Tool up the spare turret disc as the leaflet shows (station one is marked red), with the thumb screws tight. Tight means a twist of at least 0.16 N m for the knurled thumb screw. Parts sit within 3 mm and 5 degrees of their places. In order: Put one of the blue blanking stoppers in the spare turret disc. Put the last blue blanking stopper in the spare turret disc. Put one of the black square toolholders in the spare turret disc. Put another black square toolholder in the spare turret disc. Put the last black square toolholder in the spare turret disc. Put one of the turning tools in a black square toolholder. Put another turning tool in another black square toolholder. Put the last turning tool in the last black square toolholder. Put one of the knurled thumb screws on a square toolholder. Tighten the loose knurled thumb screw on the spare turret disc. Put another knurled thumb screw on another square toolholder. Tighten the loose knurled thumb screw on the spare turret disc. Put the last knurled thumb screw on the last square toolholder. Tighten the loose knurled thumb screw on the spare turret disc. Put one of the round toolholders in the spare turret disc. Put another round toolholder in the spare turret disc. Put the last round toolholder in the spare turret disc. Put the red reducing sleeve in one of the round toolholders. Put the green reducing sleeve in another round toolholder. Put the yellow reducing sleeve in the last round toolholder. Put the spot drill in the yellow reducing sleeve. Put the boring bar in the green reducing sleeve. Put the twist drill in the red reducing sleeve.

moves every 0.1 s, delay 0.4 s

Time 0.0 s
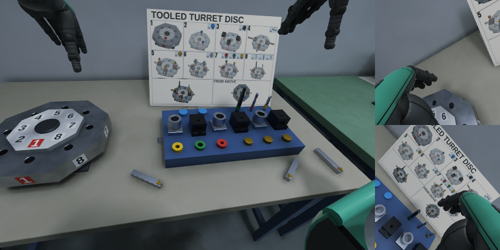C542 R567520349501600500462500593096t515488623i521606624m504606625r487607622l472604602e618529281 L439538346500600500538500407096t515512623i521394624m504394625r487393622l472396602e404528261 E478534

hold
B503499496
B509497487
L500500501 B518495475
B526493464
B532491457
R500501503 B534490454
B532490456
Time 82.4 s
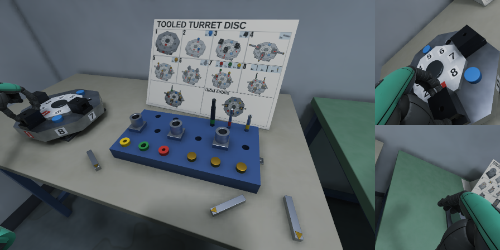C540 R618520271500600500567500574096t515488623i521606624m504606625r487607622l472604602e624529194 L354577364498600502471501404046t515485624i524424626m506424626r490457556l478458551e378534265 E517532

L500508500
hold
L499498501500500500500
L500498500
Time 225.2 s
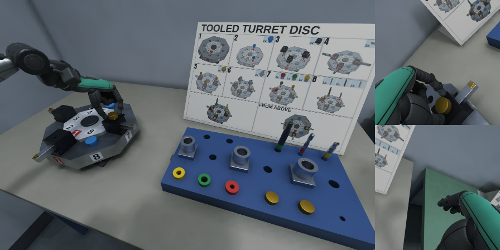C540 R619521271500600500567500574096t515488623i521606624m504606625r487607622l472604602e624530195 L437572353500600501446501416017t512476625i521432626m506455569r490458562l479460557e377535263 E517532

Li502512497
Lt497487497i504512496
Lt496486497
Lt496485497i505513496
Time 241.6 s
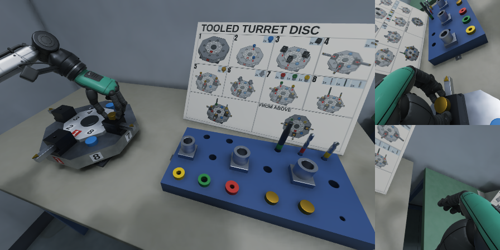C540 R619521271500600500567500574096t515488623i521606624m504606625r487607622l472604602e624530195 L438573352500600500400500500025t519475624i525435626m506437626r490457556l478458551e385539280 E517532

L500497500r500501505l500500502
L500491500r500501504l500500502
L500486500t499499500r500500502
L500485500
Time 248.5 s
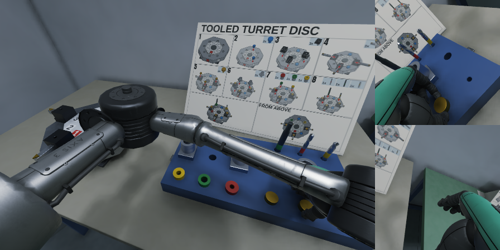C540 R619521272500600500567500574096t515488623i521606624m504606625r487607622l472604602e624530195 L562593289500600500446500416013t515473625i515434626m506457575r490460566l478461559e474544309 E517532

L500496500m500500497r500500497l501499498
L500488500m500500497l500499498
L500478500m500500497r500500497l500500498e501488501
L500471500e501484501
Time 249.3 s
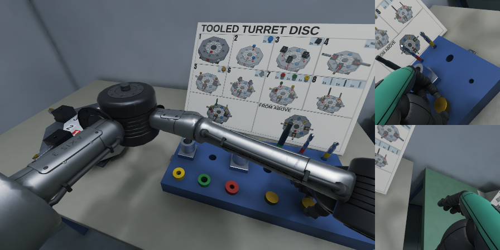C540 R619521271500600500567500574096t515488623i521606624m504606625r487607622l472604602e624530195 L562588289500600500446500416012t515472624i516436625m506456568r490460560l479460554e474540310 E517532

L447488539500489500500m500499498r499499498l500499499e447496511
L443491542500487501500e443497508
L443490541500487501500e441497504
L442491541500487501500e441499499
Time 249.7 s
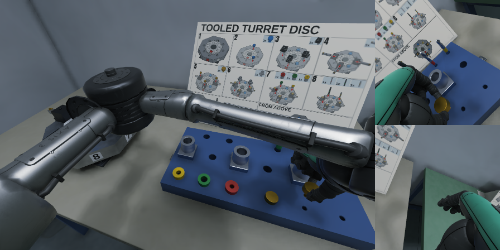C540 R619521271500600500567500574096t515488623i521606624m504606625r487607622l472604602e624530195 L555576294501600500451500413012t515472624i516436625m507456565r490459558l479459552e464536313 E517532

L441491540500487501500e440499494
L440491539500487501500e441499489
L438491535500487501500e443499484
L437491531500487500500e444499479
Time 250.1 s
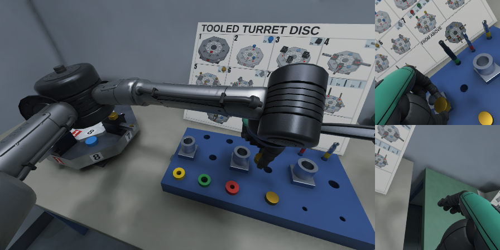C540 R619521271500600500567500574096t515488623i521606624m504606625r487607622l472604602e625530195 L532572310501600500467500406012t515472624i516436625m507455563r490458556l478458551e441535314 E517532

L435491527500487500500e445499474
L434491523500487501500e447499470
L432491518500488501500e450498464
L431490514500488501500
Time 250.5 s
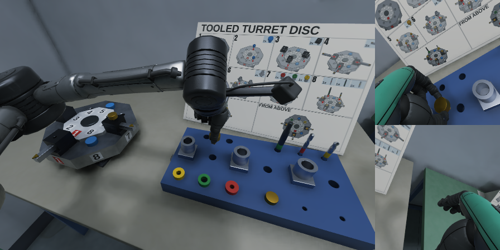C540 R619521272500600500567500574096t515488623i521606624m504606625r487607622l472604602e624530195 L508568325500600500484500401012t515472624i516436625m507455563r490458556l478458551e417535308 E517532

L430491509500488501500
L430491506500488500500
L430491502500488500500
L430491499499488501500
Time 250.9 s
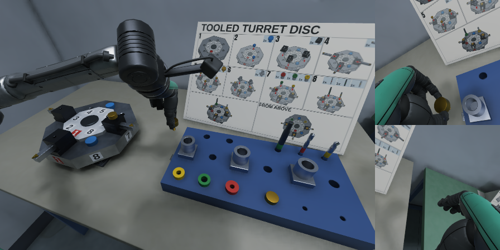C540 R619521271500600500567500574096t515488623i521606624m504606625r487607622l472604602e624530195 L481565334501600500502500400012t515472624i516436625m507455563r490458556l478458551e396535294 E517532

L430491497499488501500
L430492497500488501500
L430492497500489500500e486502447
L430492496500489500500t503483495m500500499r500499500e491506452
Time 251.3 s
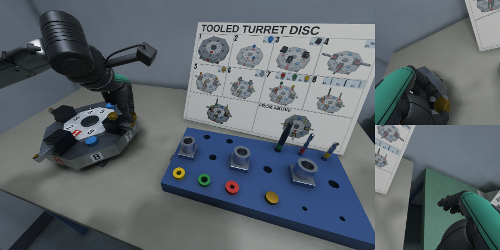C540 R619521272500600500567500574096t515488623i521606624m504606625r487607622l472604602e625530195 L452561336501600500518500402012t515472624i516436625m507455563r490458556l478458551e381535272 E517532

L433496497500489500500
L438504497500489501500
L453513498500492501500
L473522498
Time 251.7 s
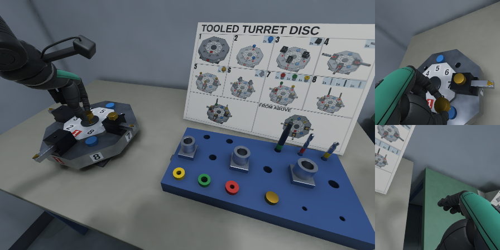C540 R619521272500600500567500574096t515488623i521606624m504606625r487607622l472604602e625530195 L424558335501600500534500406012t515472624i516436625m507455563r490458556l478458551e374535251 E517532

L490521499
L499512500
hold
hold
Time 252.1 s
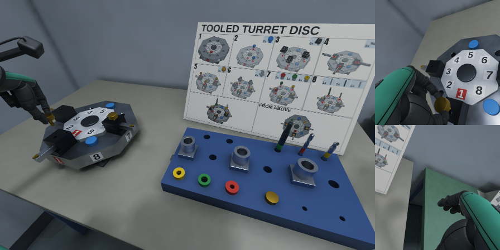C540 R619521272500600500567500574096t515488623i521606624m504606625r487607622l472604602e625530195 L402561333500600500546500411012t516472624i516436626m507455562r490457556l478458551e374536238 E517532

hold
L500500499
L499502499
L498504499
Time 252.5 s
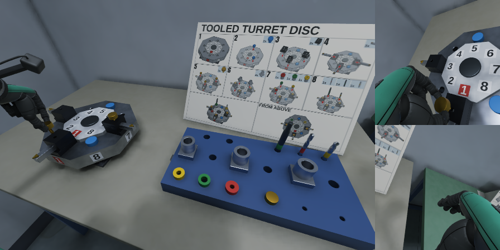C540 R619521272500600500567500574096t515488623i521606624m504606625r487607622l472604602e624530195 L400566333500600500546500411012t516472624i516436626m507455562r490457556l478458551e374535237 E517532

L498505499
L499505500
L500505500
L500505500
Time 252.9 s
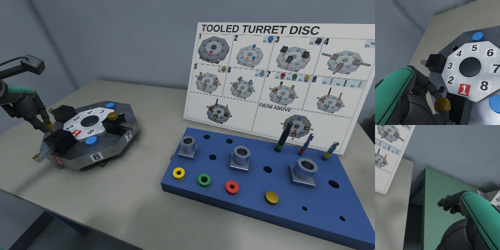C540 R619521272500600500567500574096t515488623i521606624m504606625r487607622l472604602e625530195 L400566333500600500546500411012t516472624i516436626m507455562r490457556l478458551e374535236 E517532

L500505500
L500505500
L500505500
L500505500
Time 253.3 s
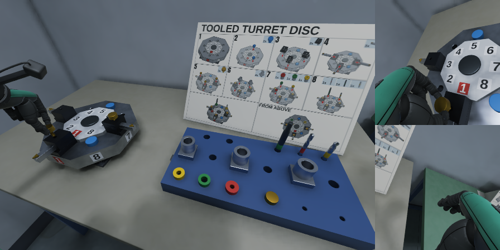C540 R619521272500600500567500574096t515488623i521606624m504606625r487607622l472604602e625530195 L400569333500600500546500411012t516472624i516436626m507455562r490457556l478458551e374535235 E517532

L500505500
L500505500
L500500500
hold
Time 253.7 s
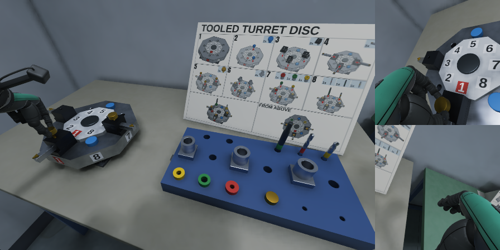C540 R619521272500600500567500574096t515488623i521606624m504606625r487607622l472604602e625530195 L400571333500600500546500411012t516472624i516436625m507455562r490457556l478458551e374535235 E517532

hold
hold
hold
hold
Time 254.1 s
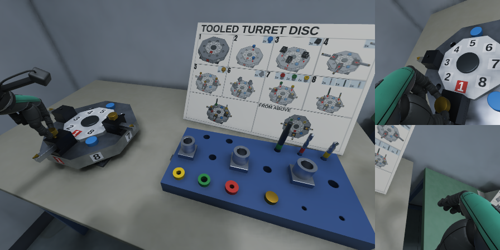C540 R619521272500600500567500574096t515488623i521606624m504606625r487607622l472604602e624530195 L400571333500600500546500411012t516472624i516436625m507455562r490457556l478458551e374535235 E517532

Lt501489497i502511497
Lt500497499i500503499m500500501r500500501l500500501
Lt500505500i500495500m500500502r500501502l500501502
Lm500500503r500501503
Lt501503500i499497500m500500503l501501502
Lt502501500r500500502
Lm500500502l501500502
Lt501498500i500502500r500500501
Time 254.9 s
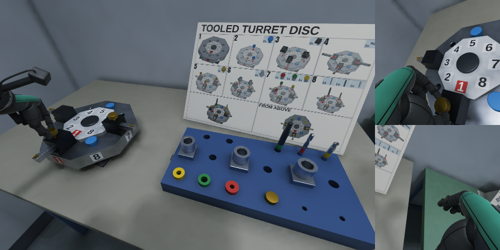C540 R619521272500600500567500574096t515488623i521606624m504606625r487607622l472604602e625530195 L400571333500600500546500411017t516476624i516432625m507455564r490458558l478459553e374535235 E517532

Lt500493499i500507499m500500502r500500501
Lt500488498i501512498r500500501
Lt500486497i502514497
Lt497488497r500500501l500500501
Li503512497m500500501
Lt496487497i504512496
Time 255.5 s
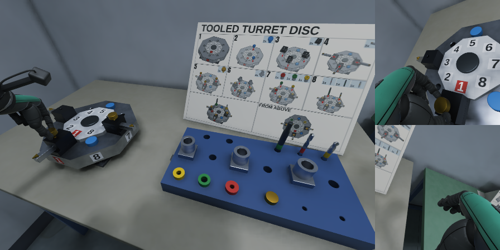C540 R619521272500600500567500574096t515488623i521606624m504606625r487607622l472604602e625530195 L400571333500600500546500411014t518474624i515434625m507455568r490458561l479459555e374535235 E517532

Lt496487497i505513496
Lt495485497i505514496
Lt496484498i504514497
Lt497484498i502515497
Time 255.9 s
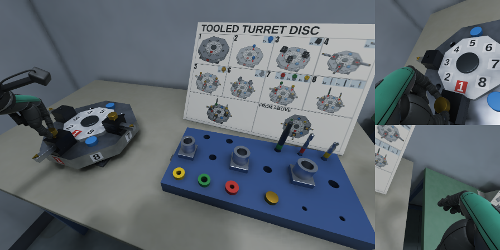C540 R619521272500600500567500574096t515488623i521606624m504606625r487607622l472604602e624530195 L400571333500600500546500411012t515473624i517436626m507456569r490458562l478459556e374535235 E517532

Lt499484498i500515497
L499500500t501484498i499514496
Lt496497499i503502499
Lt495500499i505498499
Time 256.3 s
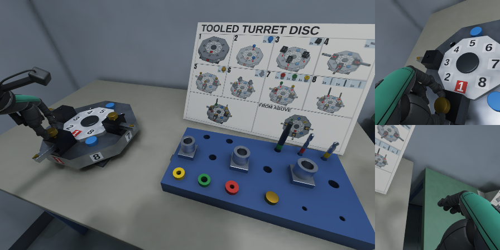C540 R619521272500600500567500574096t515488623i521606624m504606625r487607622l472604602e624530195 L400571333500600500546500411008t506470624i526438626m507455569r490458562l478459556e374535235 E517532

Lt497502499i503497499
Lt502505500i498494500
L500500500t510508500i490492500
Lt516508500i485493500
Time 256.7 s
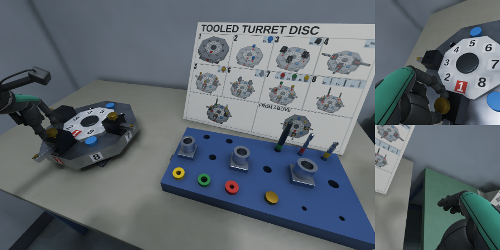C540 R619521272500600500567500574096t515488623i521606624m504606625r487607622l472604602e624530195 L400571333500600500546500411005t501468624i531441626m507455569r490458562l478459556e374535235 E517532

Lt515504500i486497500
Lt509498500i492503500
Lt503490499i498510499r500500501
Lt501486497i502514497
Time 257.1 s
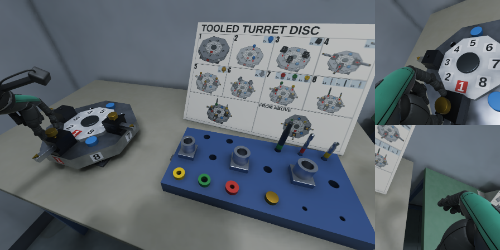C540 R619521272500600500567500574096t515488623i521606624m504606625r487607622l472604602e624530195 L400571333500600500546500411016t509475624i523432625m507455569r490458562l478459556e374535235 E517532

Lt498487497i502513497
Lt497488497
Li503512497
Lt496487497i504513496
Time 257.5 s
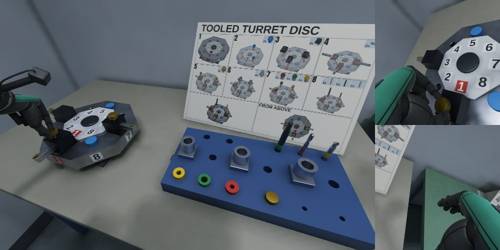C540 R619521272500600500567500574096t515488623i521606624m504606625r487607622l472604602e625530195 L400571333500600500546500411013t517473624i516435626m507455569r490458563l478459556e374535235 E517532

Lt495486497i505513496
Lt496484497i505514496
Lt496483497i504514496
Li502515496
Lt501484498
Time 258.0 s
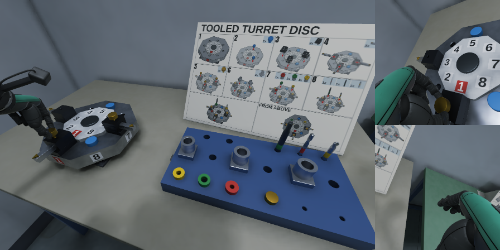C540 R619521272500600500567500574096t515488623i521606624m504606625r487607622l472604602e624530195 L400571333500600500546500411012t513473624i518436626m507455569r490458563l478459556e374535235 E517532

Lt497497500i503503500
Lt496500500i504500500
Lt495501500i504498500
Lt499503500i500496500
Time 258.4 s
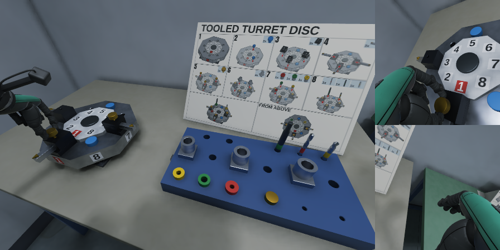C540 R619521272500600500567500574096t515488623i521606624m504606625r487607622l472604602e624530195 L400571333500600500546500411006t504469624i528440626m507455569r490458563l478459556e374535235 E517532

Lt507507500i493493500
Lt514508500i486492500
Lt517506500i485495500
Lt511501499i490500499
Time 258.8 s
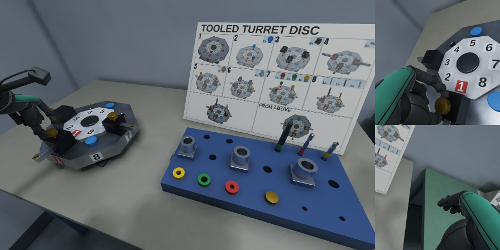C540 R619521272500600500567500574096t515488623i521606624m504606625r487607622l472604602e625530195 L400571333500600500546500411006t499469624i532439626m507455569r490458563l478459556e374535235 E517532

Lt505493499i496507499
Lt501487498i500513498
Lt501486497i502514497
Lt497488497
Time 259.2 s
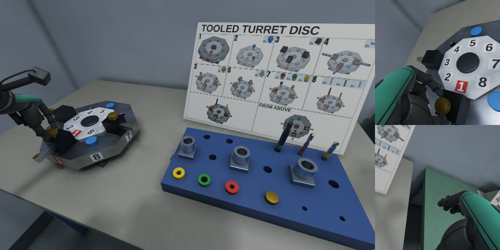C540 R619521272500600500567500574096t515488623i521606624m504606625r487607622l472604602e624530195 L400571333500600500546500411018t515476624i517431626m507455569r490458563l478459556e374535235 E517532

Lt497488497i503512497
Lt496487497i504513497
Lt496486497i505513496
Lt496485497i505514496
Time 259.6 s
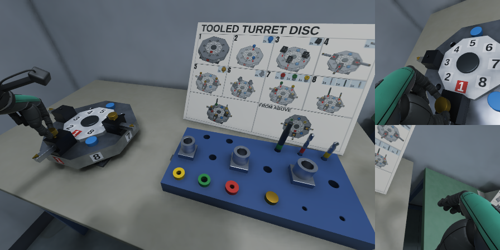C540 R619521272500600500567500574096t515488623i521606624m504606625r487607622l472604602e624530195 L400571333500600500546500411013t517473624i515436626m507456569r490458563l478459556e374535235 E517532

Lt497484497i504514496
Lt498483497i502514496
Li500515496
hold
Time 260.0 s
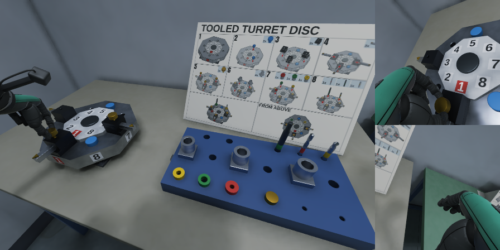C540 R619521272500600500567500574096t515488623i521606624m504606625r487607622l472604602e624530195 L400571333500600500546500411012t511472624i520436626m507455569r490458563l478459556e374535235 E517532

Lt496498500i504501500
Lt495501500i505498500
Lt497502500i503496500
Lt503506500i496494500
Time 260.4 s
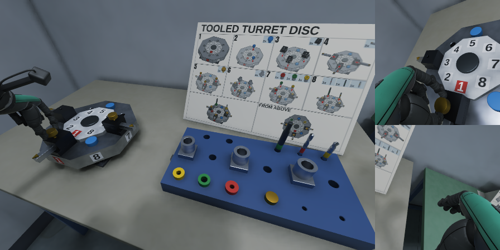C540 R619521272500600500567500574096t515488623i521606624m504606625r487607622l472604602e624530195 L400571333500600500546500411005t504468624i528440626m507455569r490458563l478459556e374535235 E517532

L500500500t511508500i488492500
Lt517507500i484494500
Lt514503500i487498500
Lt508496499i494504499
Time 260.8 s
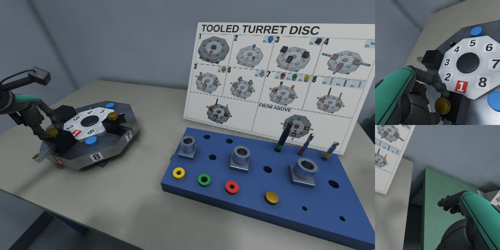C540 R619521272500600500567500574096t515488623i521606624m504606625r487607622l472604602e625530195 L400571333500600500546500411007t499469624i532438626m507455569r490458563l478459556e374535235 E517532

Lt503489498i500511498
Lt501486497i502514497
Lt498487497i502513497
Lt497488497
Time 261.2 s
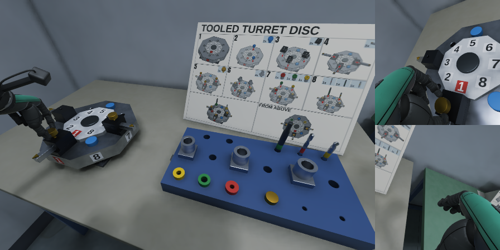C540 R619521272500600500567500574096t515488623i521606624m504606625r487607622l472604602e625530195 L400571333500600500546500411017t516476624i515432626m507455569r490458563l478459556e374535235 E517532

Lt496487497i503512496
Lt496486497i505513496
Lt495485497i505513496
Lt496484497i504514496
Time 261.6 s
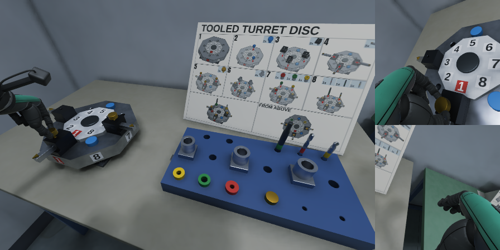C540 R619521272500600500567500574096t515488623i521606624m504606625r487607622l472604602e625530195 L400571333500600500546500411013t517473624i516436625m507455569r490458563l478459556e374535235 E517532

Lt498484498i503514497
Lt499484498i501515497
Lt501484498
Lt496497500i503502500
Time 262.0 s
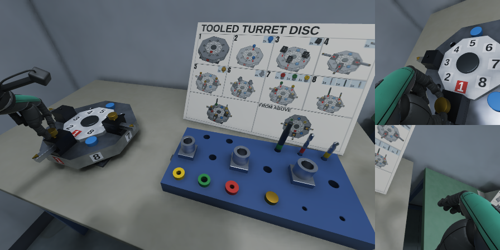C540 R619521272500600500567500574096t515488623i521606624m504606625r487607622l472604602e624530195 L400571333500600500546500411011t510472624i522437625m507455569r490458563l478459556e374535235 E517532

Lt495500499i504499499
L499501500t496501499i504498499
Lt501505500i499495500
Lt509508500i492492500
